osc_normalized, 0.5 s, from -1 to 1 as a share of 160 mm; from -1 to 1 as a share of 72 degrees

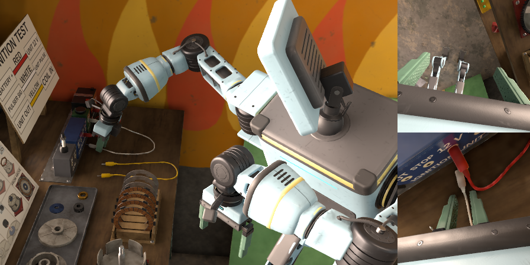R 268 -720 840, 11 -23 -97, -90 -43 0, 22. L 431 -39 1034, 0 0 -100, 0 -100 0, 110. Base. Camera 1122 470 1902, -62 -55 -56, -69 72 7

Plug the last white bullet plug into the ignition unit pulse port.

[0.064, -0.144, -0.018, 0.000, 0.000, 0.000, 0.60, 0.000, 0.000, 0.000, 0.000, 0.000, 0.000, -1.00, 0.000, 0.000, 0.000]
